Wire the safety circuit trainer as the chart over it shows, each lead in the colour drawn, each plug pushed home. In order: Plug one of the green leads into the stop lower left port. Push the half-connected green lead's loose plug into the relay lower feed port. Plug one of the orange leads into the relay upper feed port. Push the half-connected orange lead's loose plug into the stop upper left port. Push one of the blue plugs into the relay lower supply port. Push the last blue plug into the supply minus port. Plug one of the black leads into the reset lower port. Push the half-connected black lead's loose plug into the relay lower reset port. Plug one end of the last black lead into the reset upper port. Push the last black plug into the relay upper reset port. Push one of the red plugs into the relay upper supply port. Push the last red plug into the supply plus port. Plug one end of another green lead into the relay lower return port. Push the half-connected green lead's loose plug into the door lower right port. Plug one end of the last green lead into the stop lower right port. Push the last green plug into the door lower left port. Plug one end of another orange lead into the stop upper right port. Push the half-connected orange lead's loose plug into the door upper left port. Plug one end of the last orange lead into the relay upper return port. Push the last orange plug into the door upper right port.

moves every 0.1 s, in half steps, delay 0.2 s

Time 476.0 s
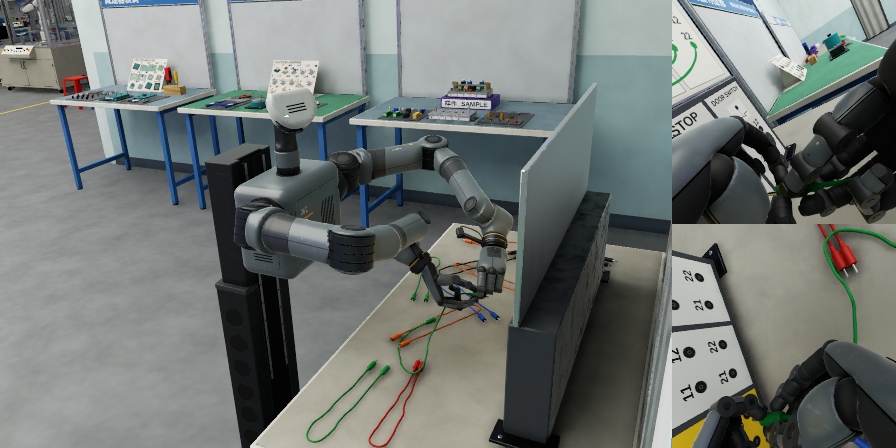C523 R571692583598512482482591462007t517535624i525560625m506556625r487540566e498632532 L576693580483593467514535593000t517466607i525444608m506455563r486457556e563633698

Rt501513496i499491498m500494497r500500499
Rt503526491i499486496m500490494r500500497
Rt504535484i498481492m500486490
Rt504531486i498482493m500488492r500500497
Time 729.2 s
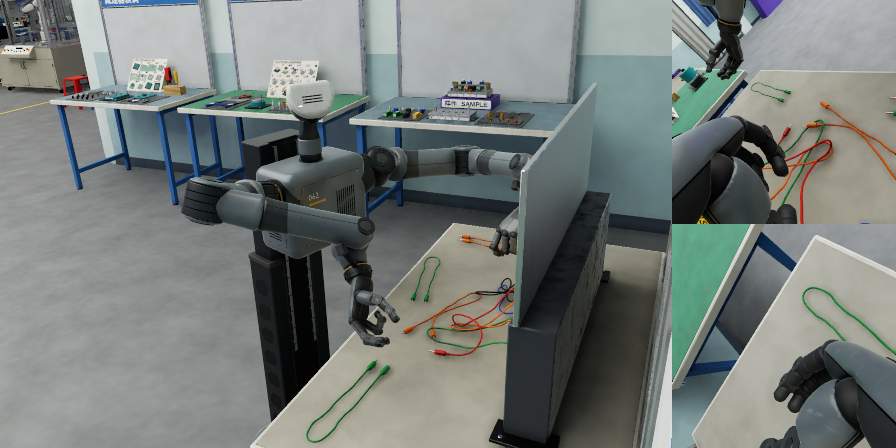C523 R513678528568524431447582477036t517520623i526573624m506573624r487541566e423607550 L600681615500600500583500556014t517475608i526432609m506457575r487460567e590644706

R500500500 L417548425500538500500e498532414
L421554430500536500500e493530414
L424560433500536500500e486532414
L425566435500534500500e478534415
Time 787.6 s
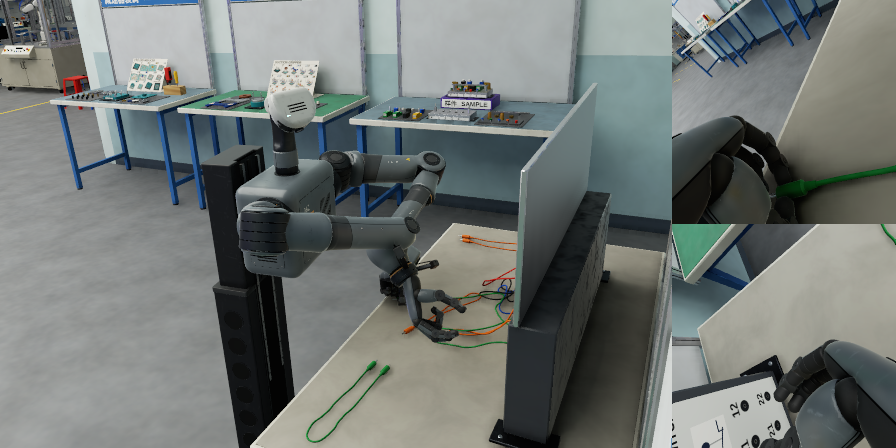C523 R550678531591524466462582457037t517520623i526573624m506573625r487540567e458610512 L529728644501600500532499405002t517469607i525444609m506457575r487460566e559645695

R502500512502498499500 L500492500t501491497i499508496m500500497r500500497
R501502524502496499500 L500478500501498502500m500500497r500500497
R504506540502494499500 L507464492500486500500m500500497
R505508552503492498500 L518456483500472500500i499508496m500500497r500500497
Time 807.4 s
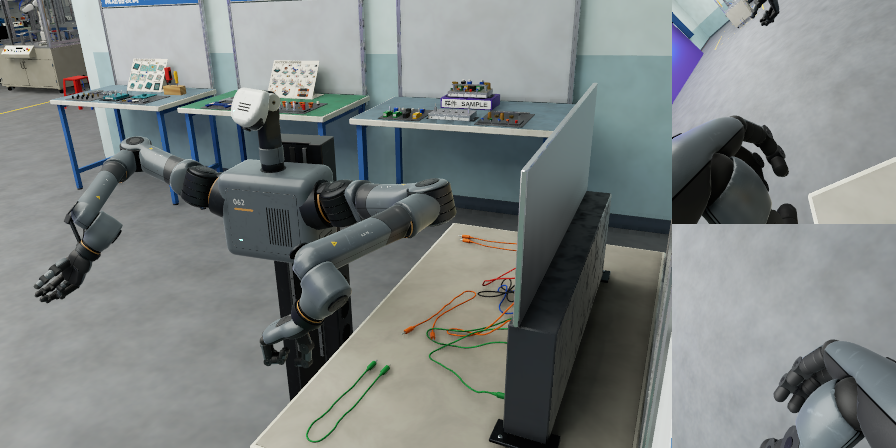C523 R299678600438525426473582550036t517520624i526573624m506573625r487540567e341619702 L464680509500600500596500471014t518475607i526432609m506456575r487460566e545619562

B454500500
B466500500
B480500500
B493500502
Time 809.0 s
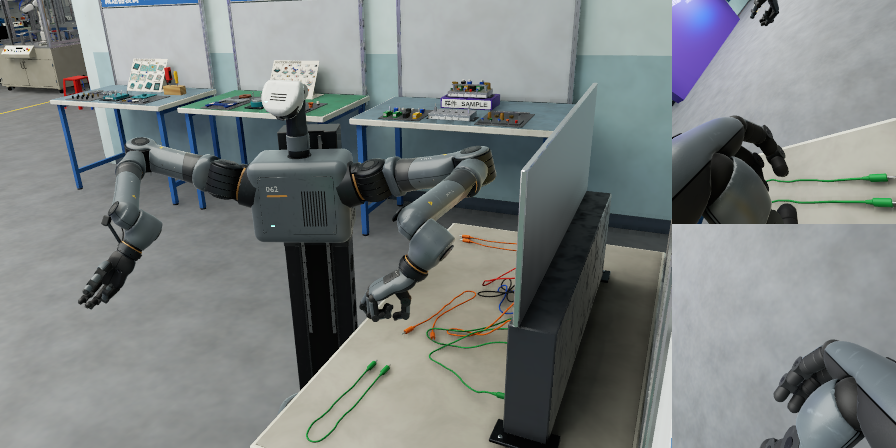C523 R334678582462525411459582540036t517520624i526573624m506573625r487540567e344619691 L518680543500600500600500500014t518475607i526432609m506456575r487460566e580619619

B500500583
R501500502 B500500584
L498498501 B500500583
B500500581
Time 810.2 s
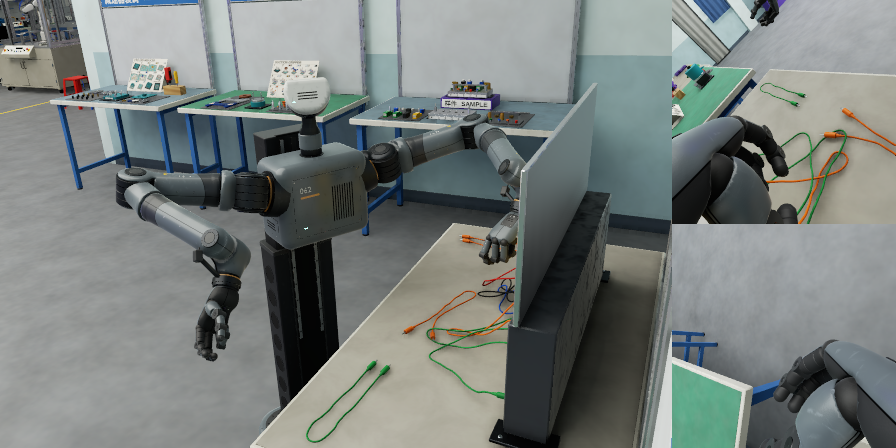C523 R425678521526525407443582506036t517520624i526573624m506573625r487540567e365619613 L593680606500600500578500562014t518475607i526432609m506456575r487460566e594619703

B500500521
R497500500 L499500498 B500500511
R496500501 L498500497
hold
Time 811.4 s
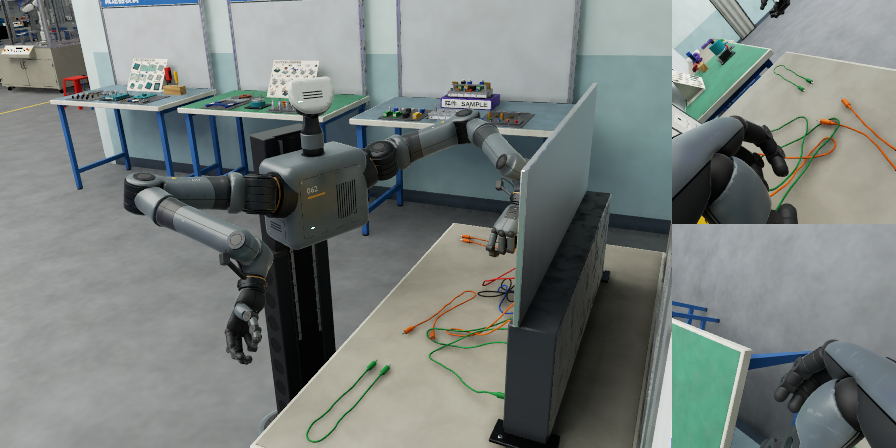C523 R441678518535525410443582500036t517520624i526573624m506573625r487540567e372619604 L598681617500600500566500575014t518475607i526432609m506456575r487460566e591618717

L417518456497446500500
L421520458497448500500
L421524458497448500500
L418526458497448500500
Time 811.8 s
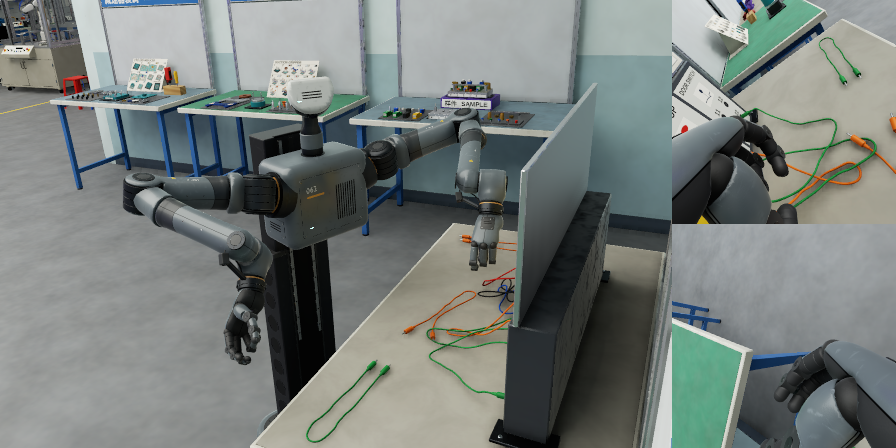C523 R441678517535524409442582500036t517520624i526573624m506573625r487540567e372619603 L578685607500600502527498596014t518475607i526432609m506456575r487460566e591618716

L414530453499444498500
L408536448499438498500
L404540446496434498500
L404544446496434498500
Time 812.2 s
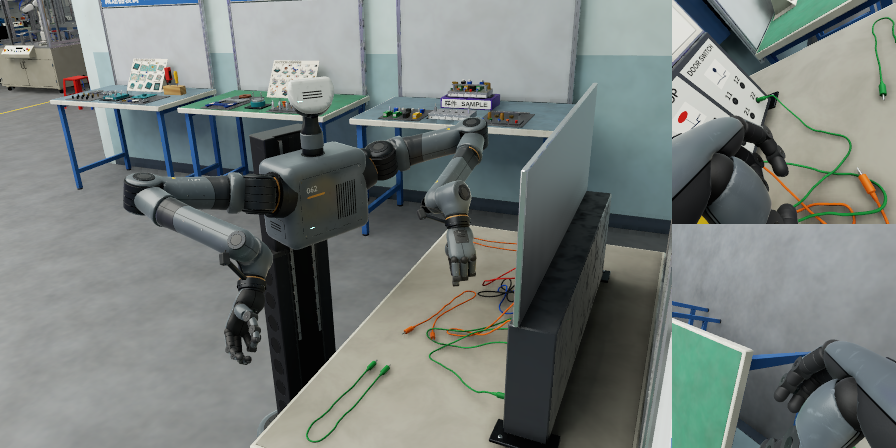C523 R441678518535524409442582500036t517520624i526573624m506573625r487540567e372619603 L561690598500600502488498599014t518475607i526432609m506456575r487460566e595624703

L405546448498436497500
L407550451500438497500e435560345
Re498500501 L409552453500440497500e417544354
L410554451499440498500e402544371
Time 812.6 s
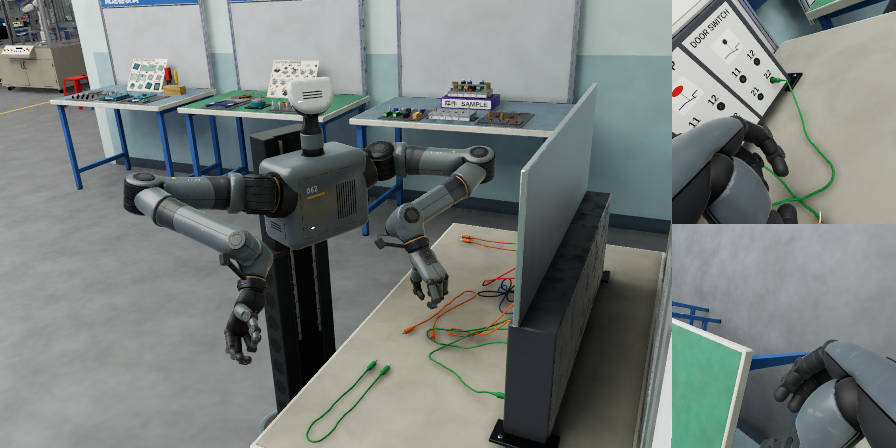C523 R441678517535524409442582500036t517520624i526573624m506573625r487540567e372619603 L541699587499600500444500583014t518475607i526432609m506456575r487460566e592639672

L411558453499440498500e389556389
L415554455499444498500e385554413
L429546465499454498500e398534436
L449534477499466498500e424506456
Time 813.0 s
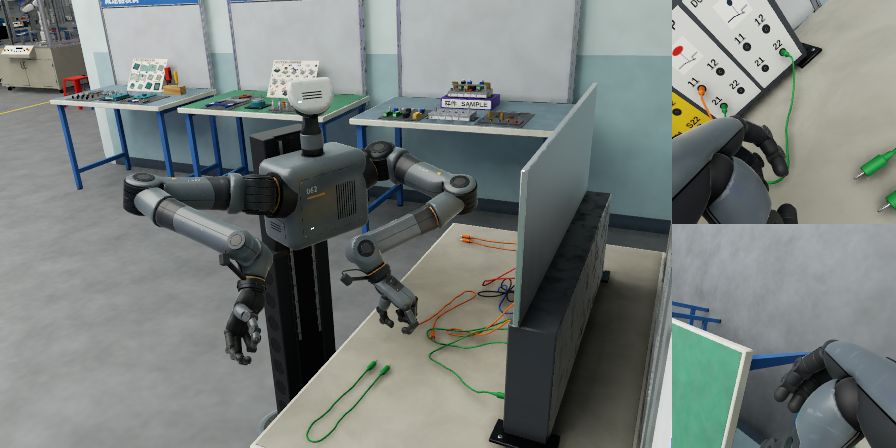C523 R441678517535524409442582500036t517520624i526573624m506573625r487540567e372619603 L522711576500600500413500550014t518475607i526432609m506456575r487460566e571650644

L474518487497482500500e457496475
L492506496498494501500
hold
hold
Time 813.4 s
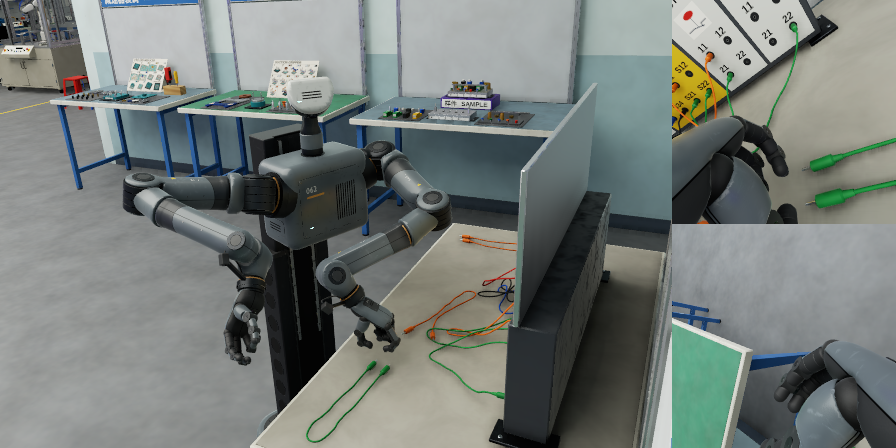C523 R441678517535524409442582500036t517520624i526573624m506573625r487540567e372619603 L510719571501600500403501526014t518475607i526432609m506456575r487460566e554653634

hold
hold
L500498500
hold
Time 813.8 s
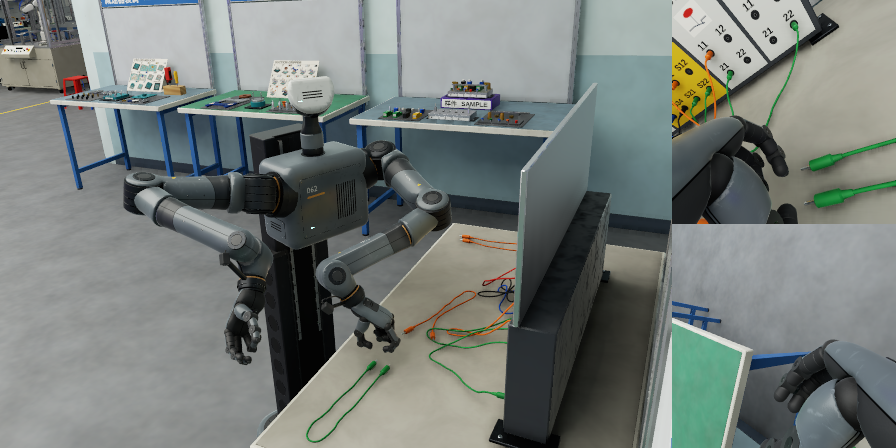C523 R441678517535524409442582500036t517520624i526573624m506573625r487540567e372619603 L510719571500600500403500525014t518475607i526432609m506456575r487460566e554654634

hold
hold
L492524486
L483546475500502500500
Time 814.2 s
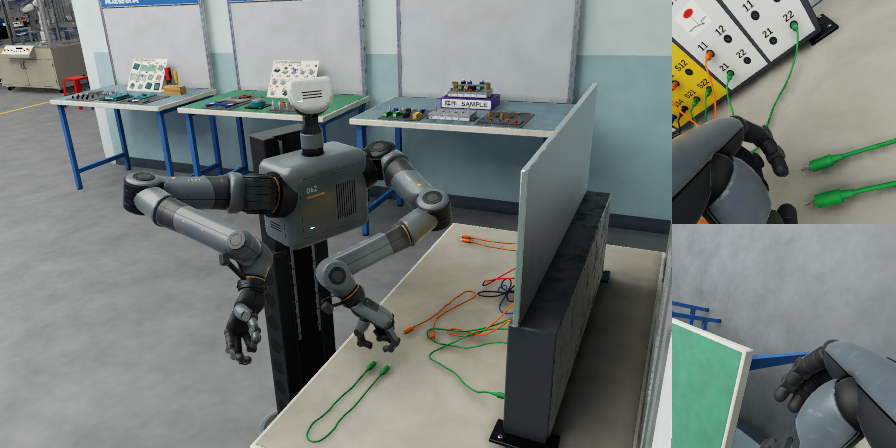C523 R441678517535524409442582500036t517520624i526573624m506573625r487540567e372619603 L510719571500600500403500525014t518475607i526432609m506456575r487460566e555653634

L483550482
L492540493499502498500
L499524498
hold
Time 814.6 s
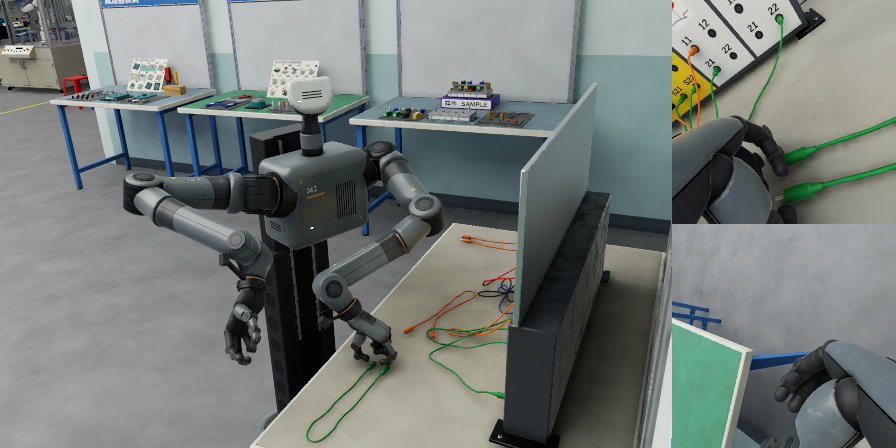C523 R441678517535524409443582500036t517520624i526573624m506573625r487540567e372619603 L508726567501600500403501526014t518475607i526433608m506456575r487460566e549657632

Li500500501
Lt500500501
Lt500498501i500502501
Lt500496501i500504501
Li500505500
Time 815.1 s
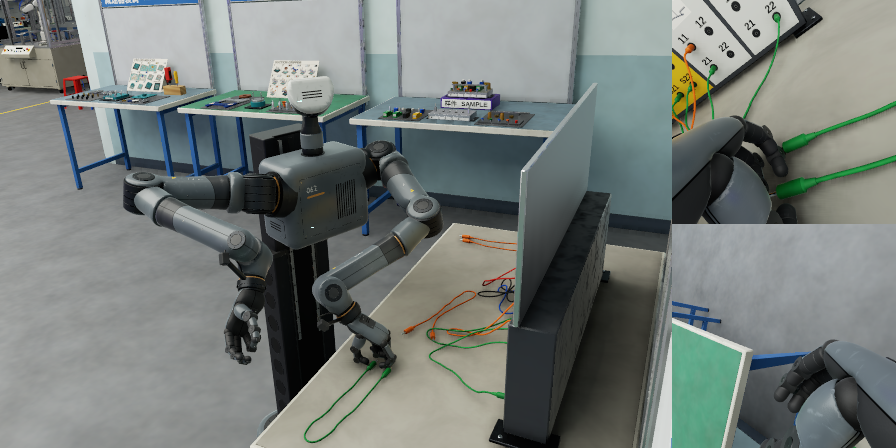C523 R441678518535524409443582500036t517520624i526573624m506573625r487540567e372619603 L507728567501600499403501526014t518475607i526433609m506456575r487460566e548658632

Lt500496500i500505500
Li500505500
Li500505500
Lt500498501i500504501
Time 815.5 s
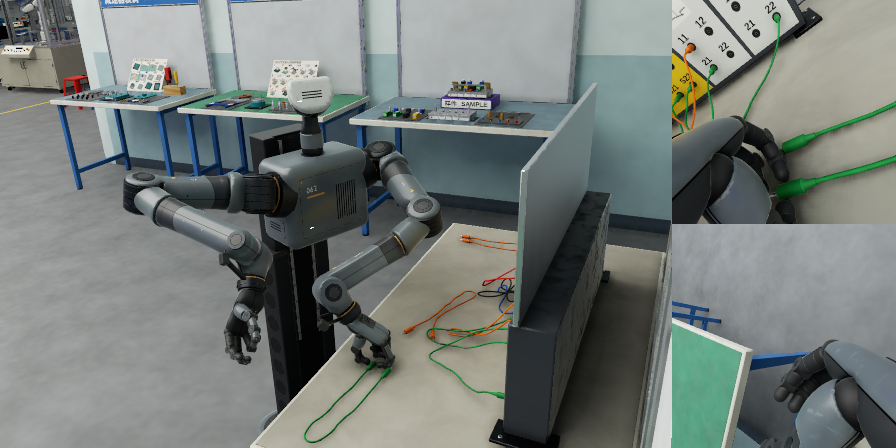C523 R441678518535524409442582500036t517520624i526573624m506573625r487540567e372619603 L507728567500600499404501526007t517471607i525439609m506456575r487460566e549658632

Lt500497501i500504501
Li500504501
Lt500501500i500501499
Lt501497498i500503497m500500498r500500499
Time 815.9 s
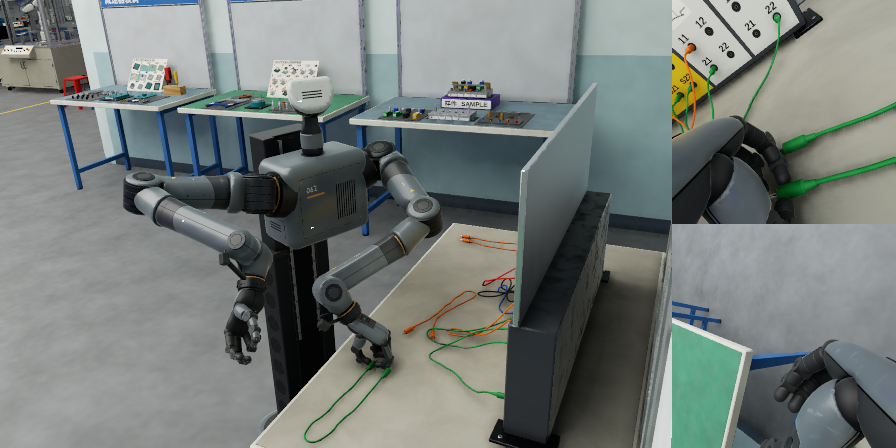C523 R441678518535524409442582500036t517520624i526573624m506573625r487540567e372619603 L507728567501600499403501526003t518469607i525443609m506456575r487460566e549658632

Lt501493497i500506496m500500497r500500497
R504500502 Lt501492497i500507496
R518502513502496499500 L500492500t501492498i500507497m500500497r500500497
R540504527502492499500 L501480502500502500500i499507497m500500497r500500497
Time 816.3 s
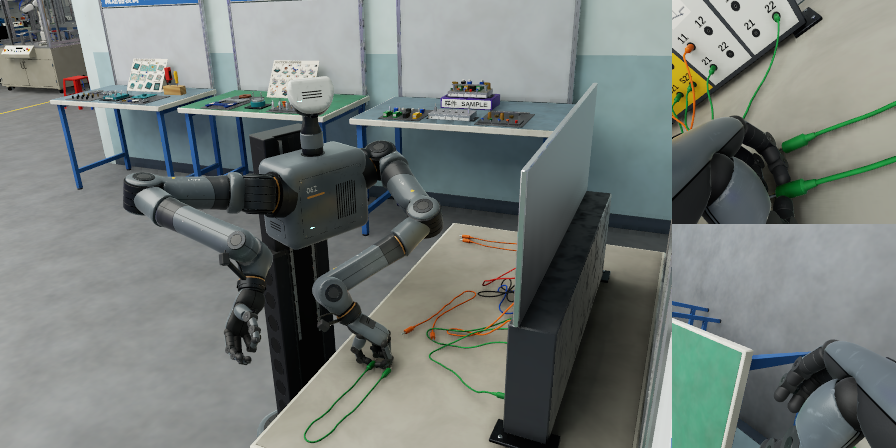C523 R441678517535524409442582500036t517520624i526573624m506573625r487540567e372619603 L507728567501600500403501526001t518468606i525445607m506456573r487460565e548658632

R565506546500488497500 L512460503500512500500t501492498i499508497m500500497r500500497e527472502
R583506559502484496500 L524446504501524502500m500500497r500500497e547458508
R592506567502482496500 L542434508501542502500
R592508567502484496500 L554434510500556500500t502491497i499509495m500500497r500499497
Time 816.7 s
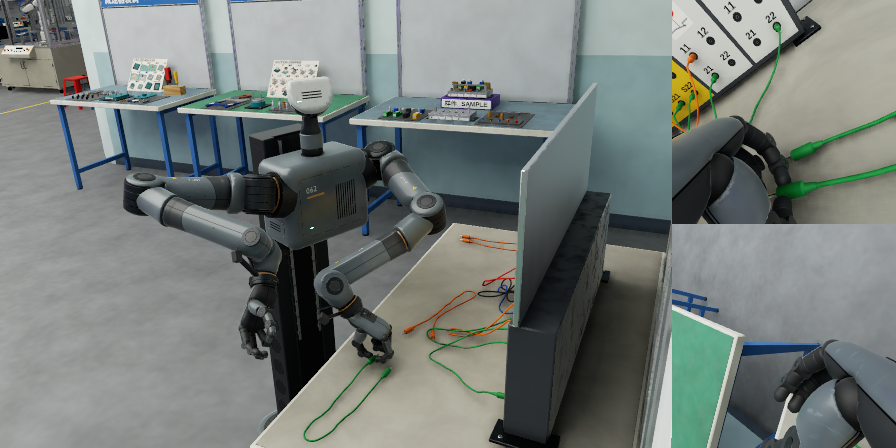C523 R451679525541524412444583496036t517520624i526573624m506573625r487540567e373618600 L509723567501600500405501532000t517467607i525445608m506456569r487460561e551655633

R583508559502486496500 L554442510500556500500
R570506549502486496500 L547456508502548499500m500500497
R565506546502486496500e552476453 L542460505500546500500r500499499e560456550
R568506550502486496500e576452447 L545460508500550500500
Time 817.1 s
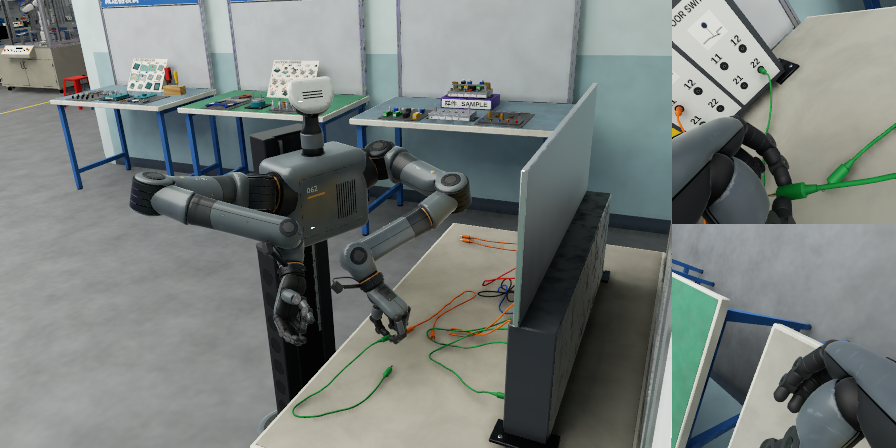C523 R470680538552524418447584491036t517520624i526573624m506573625r487540567e382614588 L519710569500600499424501565000t516467607i525445609m506456566r487459558e568644640

R575504553502486496500e599436447 L553458509498554501500
R584508561502484496500e611446447 L560462511496558501500
R592510567502482496500e621462453 L563464511494564502500
R593510569502482496500e624474460 L564470513491566502500
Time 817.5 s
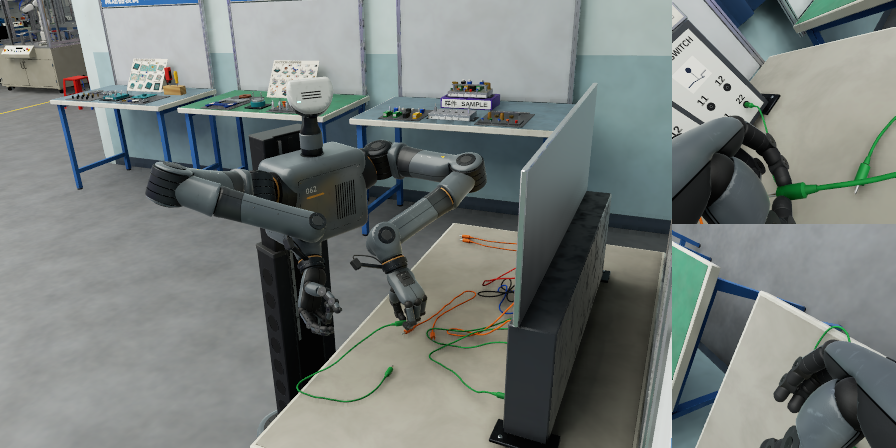C523 R483681547559523423451586487036t517520624i526573624m506573625r487540567e398605577 L528702570501600498449502586000t516467607i525445609m506456564r487458557e582635653

R592508567503482495500e623484471 L563474511488566504500
R590508569503482495500e617492481 L561480513486564508500
R589508567502482496500e612500490 L562486514483562511500
R574508554502484496500e587504497 L552490510483550511500
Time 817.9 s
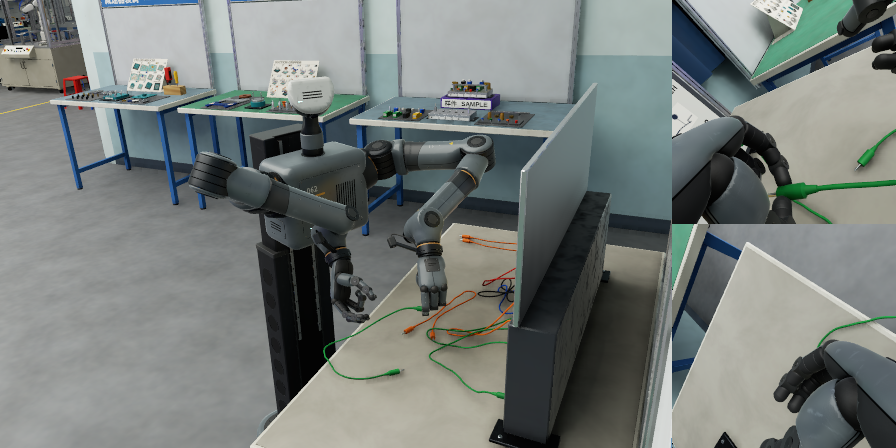C523 R503683561569521431455588482036t517520624i526573624m506573625r487540567e425599569 L541695572498600492495508600000t516467607i525445609m506456564r487458557e592628674

R549504535503490498500 L534494504487532510500e494452515
R530502522502492499500 L521498501492520509500e488446497
R525502519500492497500 L522498498492516506500e492472496
R526504520500494497500 L521500501492516506500e506518511
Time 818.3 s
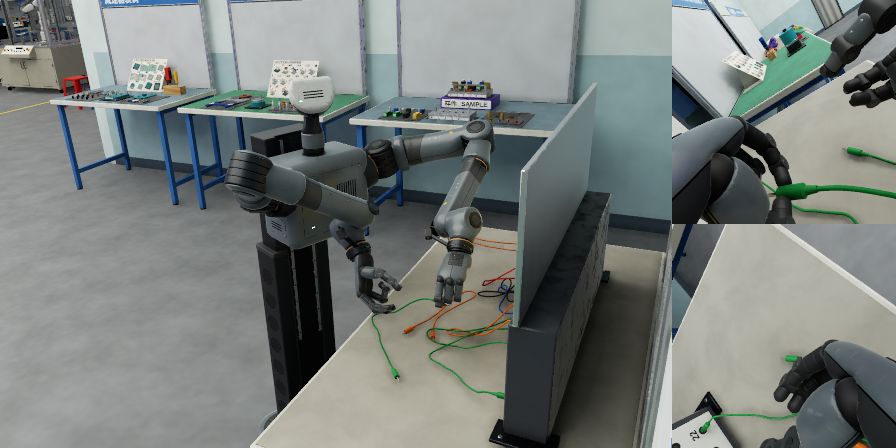C523 R520684573576520439459589479036t517520624i526573624m506573625r487540567e444599567 L552693575485597483531521593000t516467607i525445609m506456564r487458557e593620684

R530502522502494499500 L519502505493518508500
R547504534502492499500 L522502508492522509500t504491496m500499499r500499499
R568506550500486497500 L523500507490528510500
R583510549502486496500e579518519 L521500507490524510500
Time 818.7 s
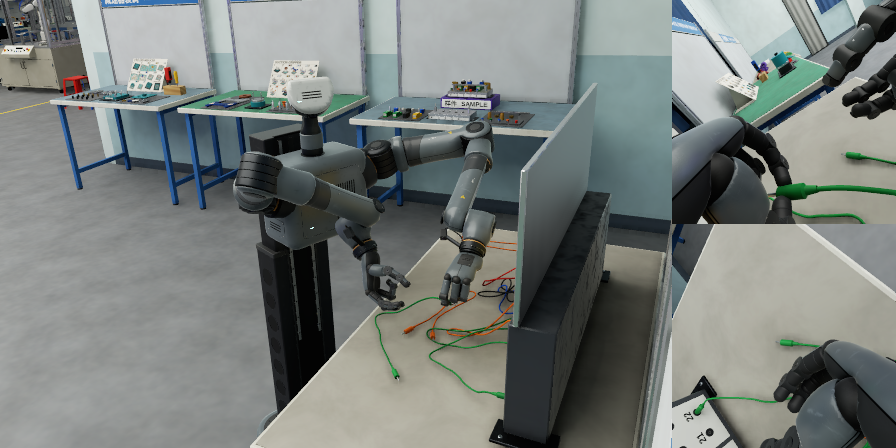C523 R526685577579520443462590478036t517520624i526573624m506573625r487540567e450600568 L556693574478595479541529587000t516467607i525445609m506456564r487458557e594621686

R585518532502488496500
R570520511500492497500 L503500500498504501500
R547520491
R526514484500498500500
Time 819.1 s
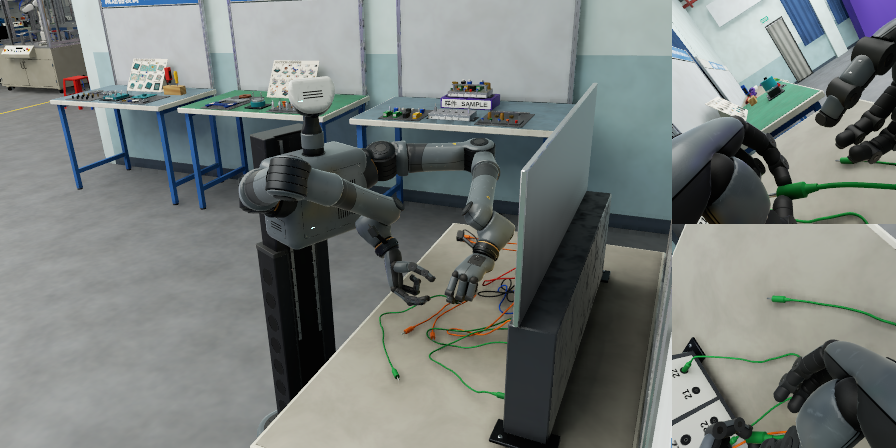C523 R542687586584518449465591475036t517520624i526573624m506573625r487540567e465604571 L559692576470593477550536579001t517467607i525445609m506455563r486457556e596634690

R511506491
hold
hold
hold
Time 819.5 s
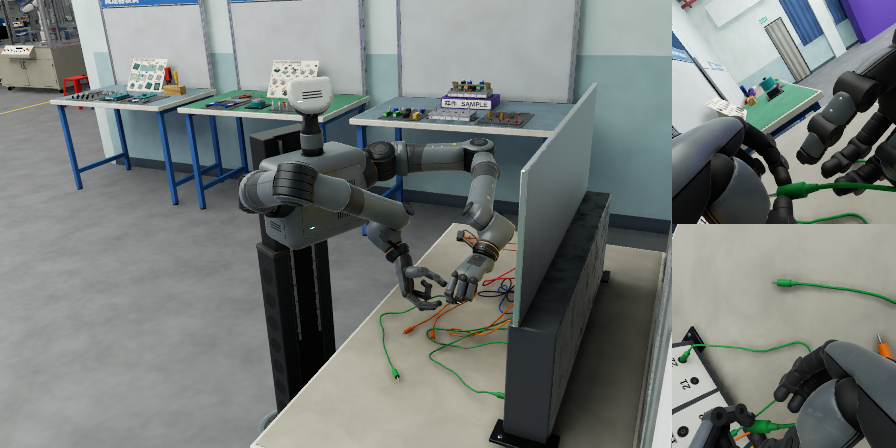C523 R549690584585518451466591474036t517520624i526573624m506573625r487540567e469608571 L559692575470593477550536579001t517467607i525445609m506455563r486457556e596635689

R512504493498504497500t500505500i500496500m500495500
R527510486493510495500
R533514484493514495500t500505500i500496500m500495500 L500500500
R532512485493512495500t500501500i500499500m500499500
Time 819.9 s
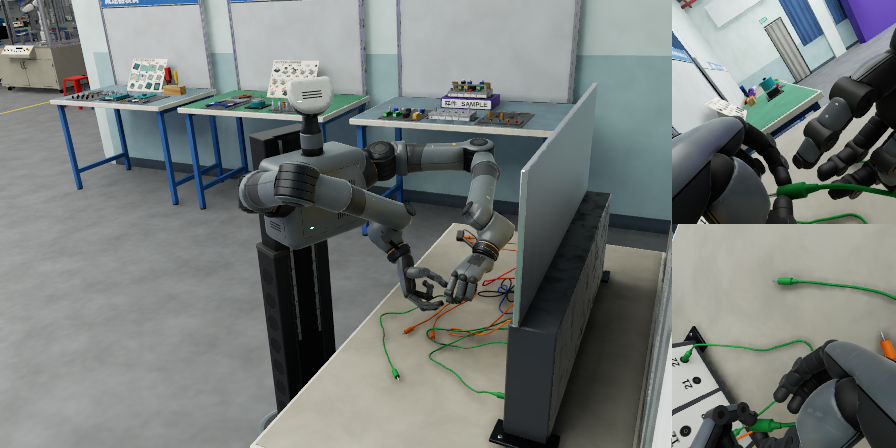C523 R550690584585517450467591474034t517521624i526572624m506572625r487540567e470608572 L559692575470593477550536579001t517467607i525445609m506455563r486457556e596635689

R520506489495508497500t500504499i500498500m500498499r500500499
Rt500501500m500499500
Rt500503500i500499500m500498500
Rt501508498i500497499m500496499r500500498
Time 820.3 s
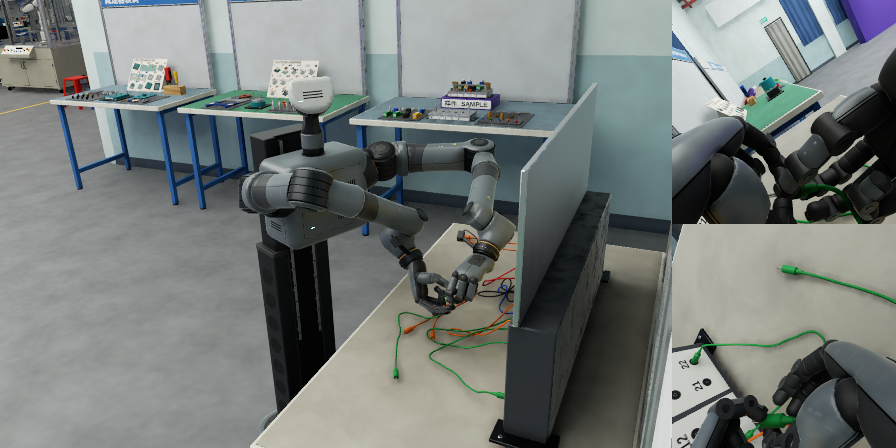C523 R556693580581511442467590472025t517527623i525568624m506567624r487540567e476613574 L559692575470593477550536579001t517467607i525445609m506455563r486457556e596635689

Rt500501500i500499500m500499500r500500501
Rt501508498i500495499m500496499r500500499
Rt501517495i499491498m500492497r500500497
Rt503528489i499486496m500486494r500500497
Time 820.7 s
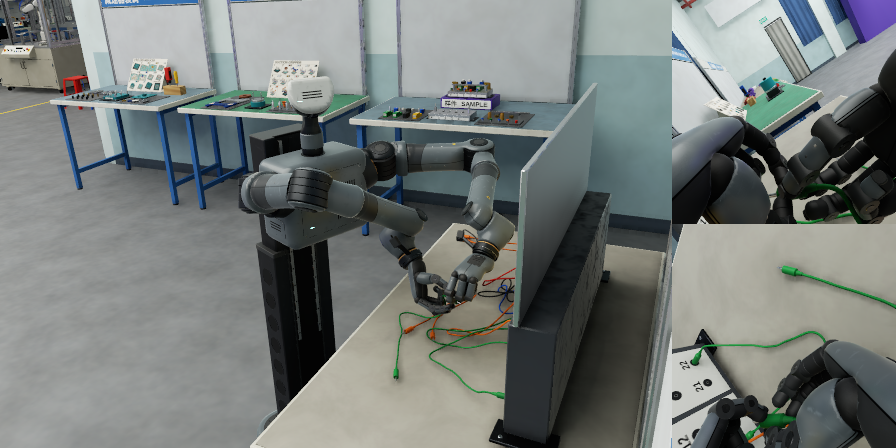C523 R555692580581511442467590472018t517531623i525566624m506564624r487540566e477613574 L559692575470593477550536579001t517467607i525445609m506455563r486457556e596635689

Ri499488496m500488495r500500497
Rt503522490i499487496r500500497
Rm500494498
Rt503522490i499485495m500494498r500500497
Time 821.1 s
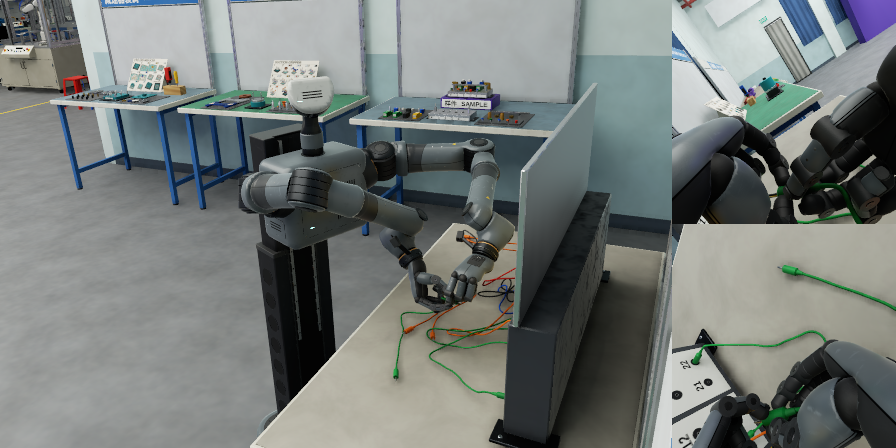C523 R556692580581511442467590472001t517540621i525562623m506554620r487540562e477613574 L559693575470593477550536579001t518467607i525445609m506455563r486457556e596635689

hold
Rt504523490i499484495m500493498r500501497
hold
hold
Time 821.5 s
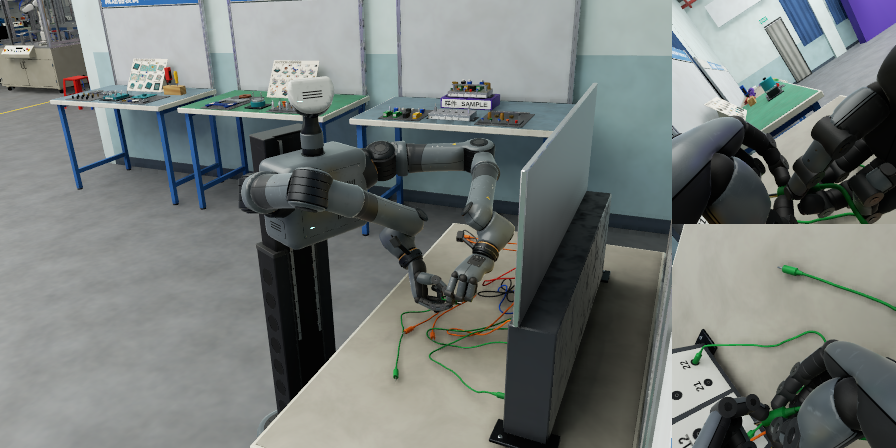C523 R556692580581511442467590472000t517540621i525562624m506553621r487541559e477613574 L559693575470593477550536579001t518467607i525445609m506455563r486457556e596635689

Rt504524489i499482494m500492496r500501499 Lt501495498i499505497
Lt500499500i500501500
Lt500501500i500499500
Rt504525488i498481493m500492496r500501499 Lt500501500i500498500
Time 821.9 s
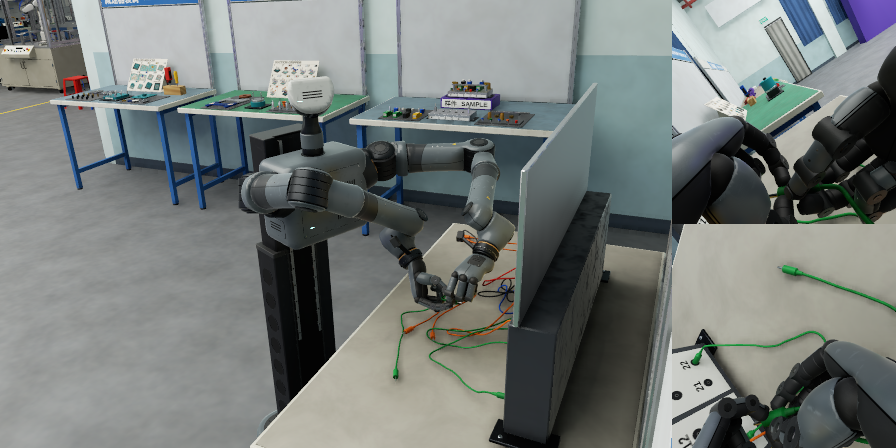C523 R555692580581511442467590472000t517540621i525562625m506551621r487542557e477613574 L559693575470593477550536579001t517468607i525445609m506455563r486457556e596635689

Lt500502499i500498499
Lt500502500i500497500
Lt501508500i501490500m500501504r500501503
Lt500509501i501490500m500500506r500501505
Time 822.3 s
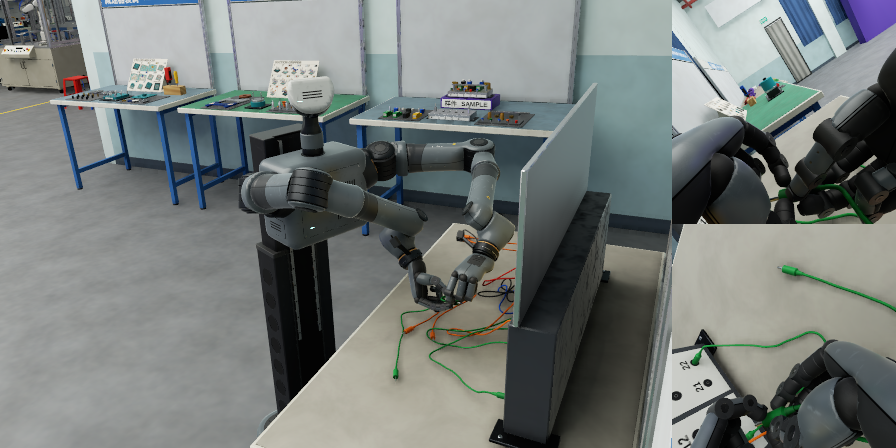C523 R555692580581511442467590472000t517541621i525562625m506551621r486543556e477613574 L559692575470593477550536579004t517470607i525443609m506455563r486457556e596635689

Lt500505500i501492500m500500506r500501505
Lt500499500m500500506r500501505
L500500500m500501505r500501505
L502498499m500501504r500501505
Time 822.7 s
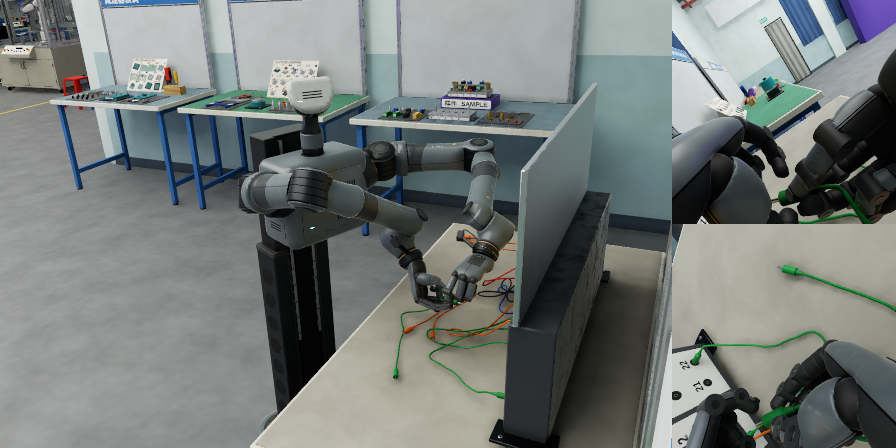C523 R556692580581511442467590472000t517541621i525562625m506550621r486543556e477613574 L559692575470593477550536579017t517478608i526433609m506455569r487458561e596635689

L509490498
L520480497t500499500
R500498500 L536474507503496498500m500500501
R503498498498498501500 L552476533506492495500
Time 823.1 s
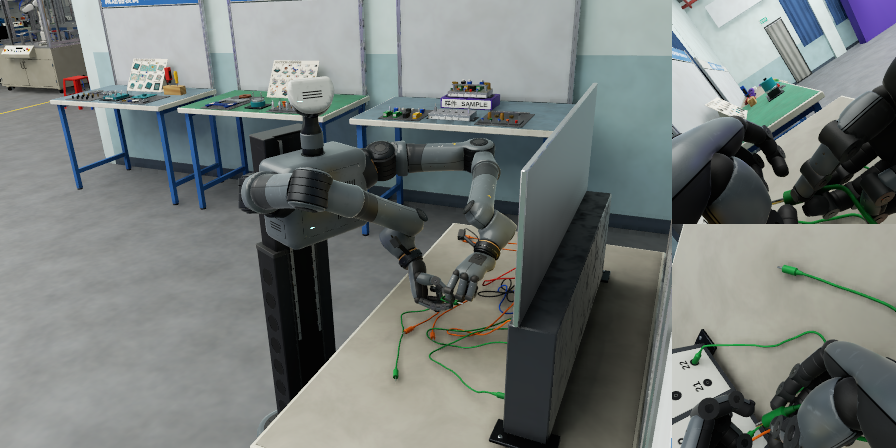C523 R556692580581511442467590472000t517541621i525562625m506550621r486543556e477613574 L560691575470593477550536579014t518476608i526432609m506457574r487460567e596634689

R513492484497494505500 L559480561509490493500e499460557
R530482464490488513500e495482504 L563484580511488491500
R546474443485482522500e495476507 L567484587511486488500
R561470426481476528500e497480505 L568488589513486487500
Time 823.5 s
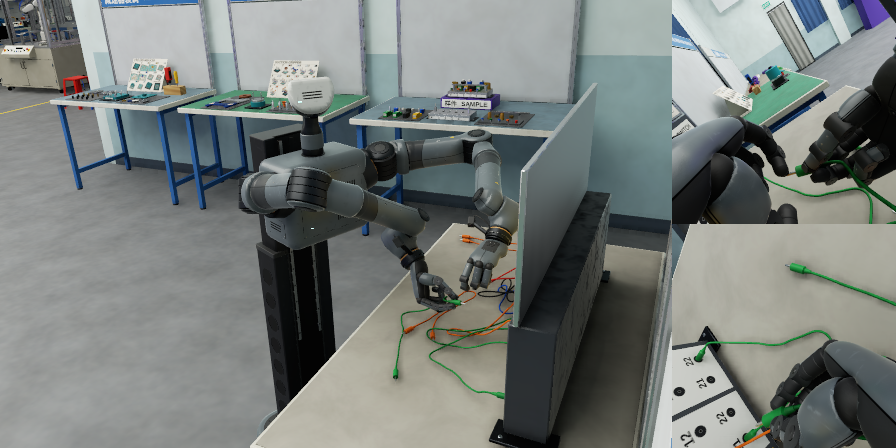C523 R557692578582512443466589471000t517541621i525562625m506550621r486543556e476612574 L570687582475594479547531582014t518475608i526432609m506457575r487460567e596630697

R561482419481476528500 L568488586514486489500
R551506416483478524500 L570488588514486489500
R536538426488484517500 L568488589513488490500
R523564439493490511500 L567488587513488490500
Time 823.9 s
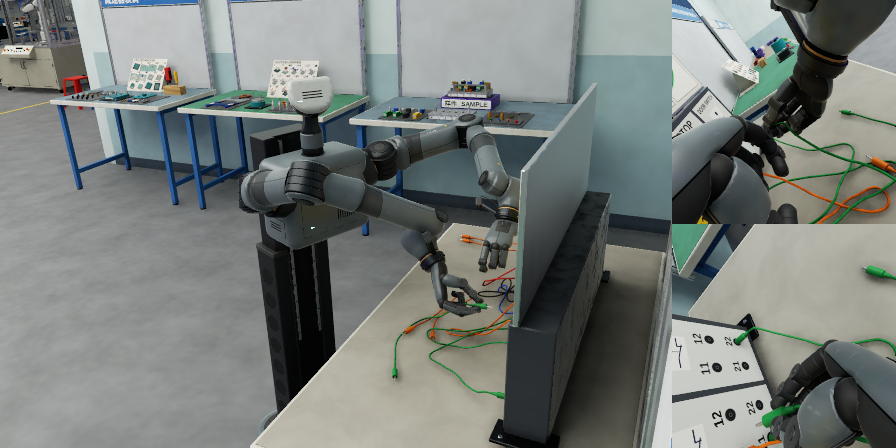C523 R570687562587523456456576452000t517541621i525562625m506550621r486543556e476609575 L587684603486598486539518590014t518475608i526432609m506457575r487460567e593622713

R515582455495494507500 L567488587514486489500
R510588474 L567488587514486489500
R508582488 L561488577513488490500
R506564495e520542509 L545492556509492493500
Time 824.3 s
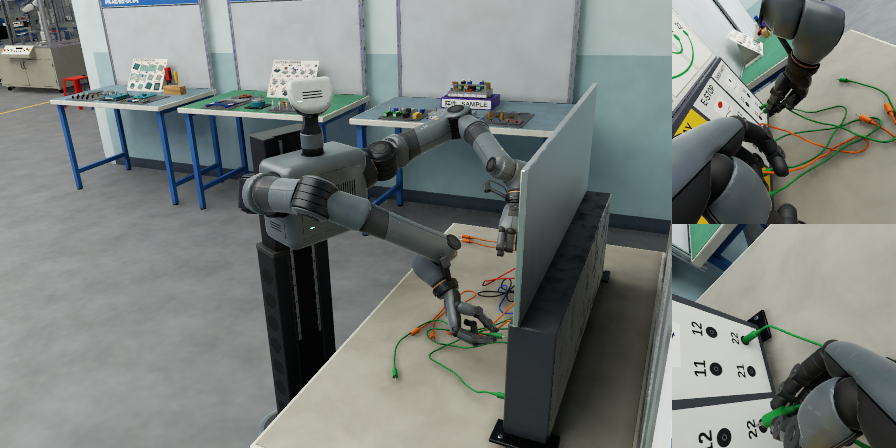C523 R575699551588527460454570446000t517541621i525562625m506550621r486543556e479618574 L600682619494600493532509594014t518475608i526432609m506457575r487460567e587617727

R503542498 L527496534506494495500
R500518500 L512498516
hold
hold
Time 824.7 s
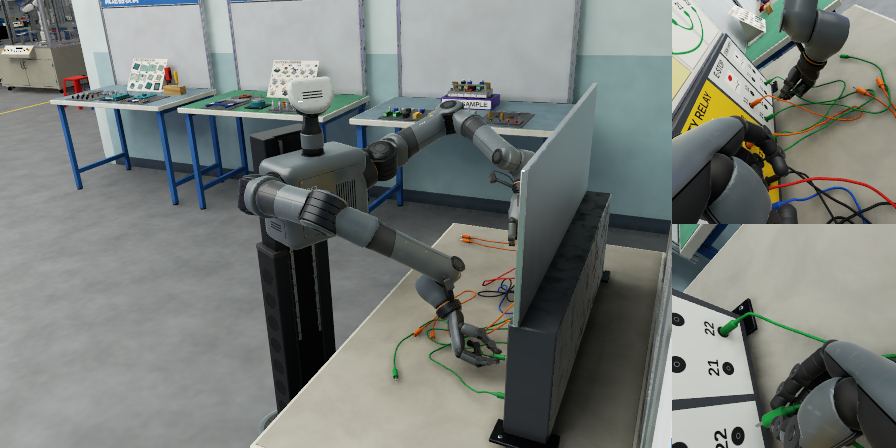C523 R577713549588527461454570445000t517541621i525562625m506550621r486543556e483628575 L610680632500600499526501597014t518475608i526432609m506457575r487460567e582615734

R498500501501500502500
hold
hold
R516498498501506502500
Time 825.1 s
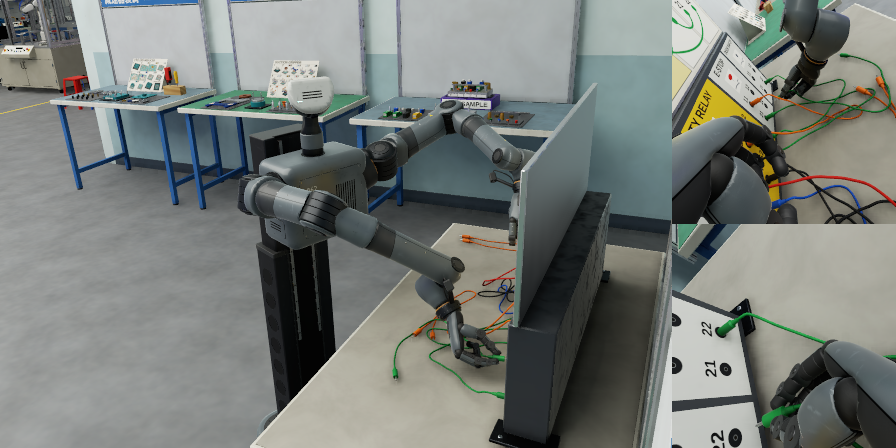C523 R576713549588528461454570446000t517541621i525562625m506550621r486543556e483628575 L611680633500600500525500597014t518475608i526432609m506457575r487460567e582615734

R531494494504510505500
R537494491504510505500
R534496491502508503500
R528498488
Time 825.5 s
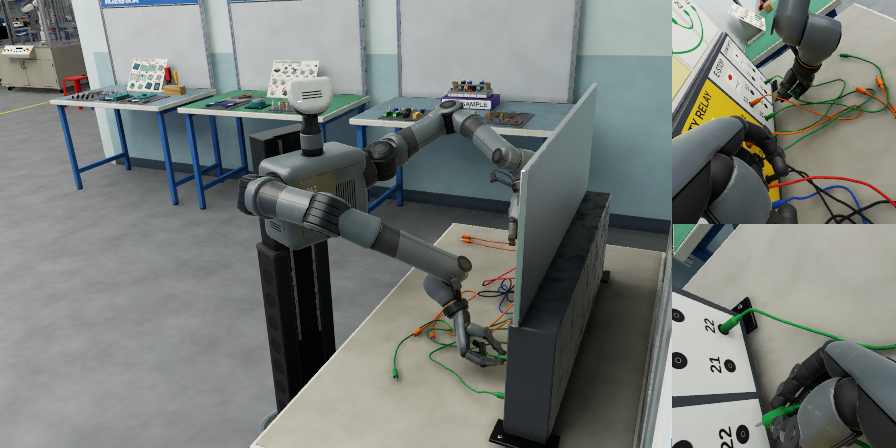C523 R580713548585530457450570449000t517541621i525562625m506550621r486543556e485630577 L610680633500600500525500597014t518475608i526432609m506457575r487460567e582615734

R523500487500502500500
R520500487
R523498484
R524500486
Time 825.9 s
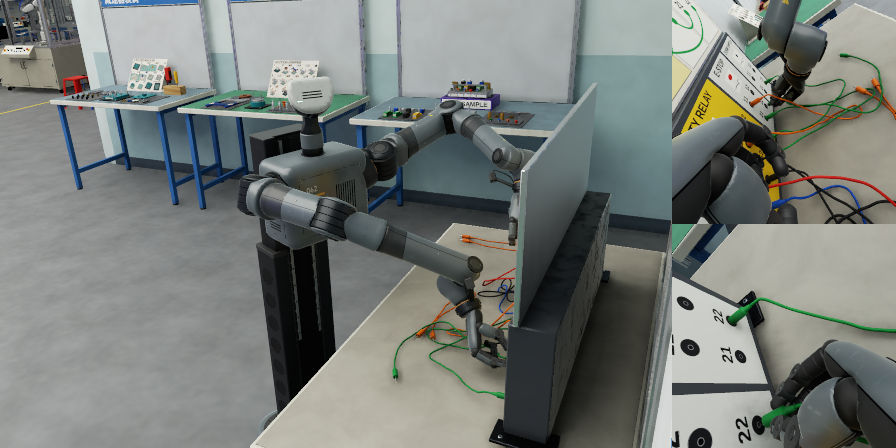C523 R586713545583531455447570451000t517542621i525562625m506550621r486543556e489634580 L610680633500600500525500597014t518475608i526432609m506457575r487460567e582615734

R526500482
R523502484 L506504498
hold
R518502488
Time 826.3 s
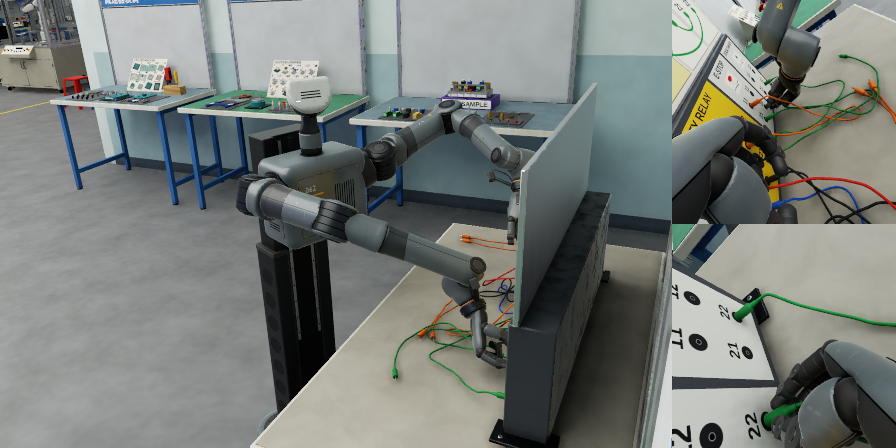C523 R588712544583532454447570452000t516542621i525562625m506550621r486543556e491637582 L610679633500600500526500597014t518475608i526432609m506457575r487460567e582615734

hold
Ri498481493
R516502488t504517493i499484494m500497498r500499501
R513502490t502499500i500496498m500509502r500498505
R508502494t501482503i501507499m500516503r500498506 L494506487501504502500
R502502496t500477503i501510499m500521503r500497508 L479508471501508502500
